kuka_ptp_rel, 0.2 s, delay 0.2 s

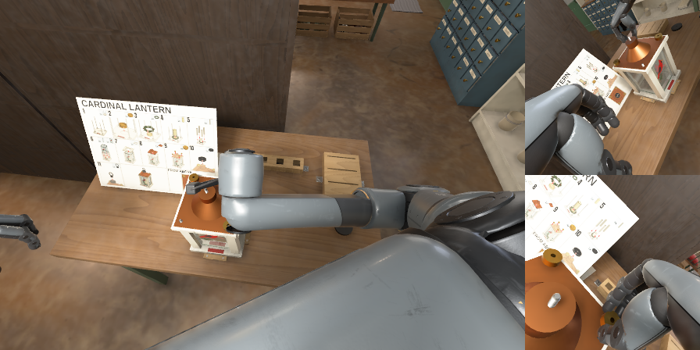R joints 17 39 -57 131 -2 -100 82, 434 -90 1066, 0 1 -100, 96 -27 -1, 15, tips 17 29 124, 25 60 124, 6 62 124, -13 42 56. L joints 94 124 -122 120 -47 45 104, 385 330 1168, -1 1 -100, -50 87 1, 45, tips 17 -16 123, 26 -77 125, 6 -77 125, -13 -40 66. Torso joints 853. Base. Head -23 57. Camera 114 -26 1594, 50 -21 -84, -39 -92 0

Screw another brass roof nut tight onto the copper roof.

R: PTP_REL {A1 -0.09, A2 7.46, A3 1.67, A4 3.95, A5 6.51, A6 11.24, A7 -10.45}
R: GRIP(19.3)
R: SET_thumb({thumb_x -0.5, thumb_y -1.8, thumb_z 0.3})
R: SET_index({index_x 0.1, index_y 1.9, index_z 0.6})
R: SET_middle({middle_x 0.0, middle_y 1.6, middle_z 0.3})
L: PTP_REL {A1 0.01, A2 0.13, A3 0.06, A4 0.06, A5 -0.04, A6 0.10, A7 0.03}
SET_base({forward 0.0, left 0.0, turn_left -0.05})
